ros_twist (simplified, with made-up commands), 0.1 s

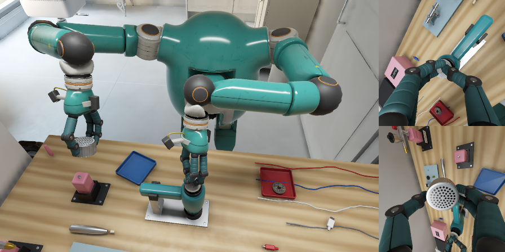R 489 -311 283, 44 -6 -90, -89 11 -44, 49, tips 0 -33 145, 12 33 146, -12 33 146. L 517 -36 207, 44 -5 -90, -77 -53 -34, 0, tips 0 7 145, 12 -1 143, -12 -13 147. Base. Camera 844 4 770, -67 -8 -74, -10 99 -2

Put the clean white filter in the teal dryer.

right_twist: {linear: {x: 0.000, y: 0.000, z: 0.000}, angular: {x: 0.00, y: 0.00, z: 0.00}}
right_gripper: {position: 0.034}
right_thumb: {thumb_x: 0.000, thumb_y: 0.000, thumb_z: 0.000}
right_index: {index_x: 0.000, index_y: 0.000, index_z: 0.000}
right_middle: {middle_x: 0.000, middle_y: 0.000, middle_z: 0.000}
left_twist: {linear: {x: -0.003, y: 0.005, z: -0.016}, angular: {x: -0.04, y: 0.05, z: -0.04}}
left_gripper: {position: 0.000}
left_thumb: {thumb_x: 0.000, thumb_y: 0.000, thumb_z: 0.000}
left_index: {index_x: 0.000, index_y: 0.000, index_z: 0.000}
left_middle: {middle_x: 0.000, middle_y: 0.000, middle_z: 0.000}
cmd_vel: {linear: {x: 0.000, y: 0.000}, angular: {z: 0.00}}
